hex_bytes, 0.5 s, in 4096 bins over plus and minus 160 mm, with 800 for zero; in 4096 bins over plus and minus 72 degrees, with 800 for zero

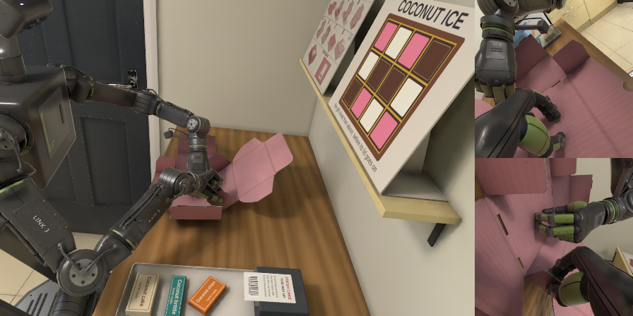R 10 642 816, 75 65 9, -11 -1 99, 0, tips 14 40 124, 23 52 125, 6 52 126, -10 41 57, -22 41 52. L -87 689 914, 1 100 0, -12 0 99, 25, tips 16 -27 123, 24 -66 125, 6 -69 125, -10 -40 65, -22 -40 58. Base. Camera 706, 5 51 86, 100 -10 0

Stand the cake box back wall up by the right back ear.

9B780A7517FB8CA801FEE8008008008008008008008008008008008008008008008097FE7FA800800800B1D800800800800800800800800800800800800800800800800800800
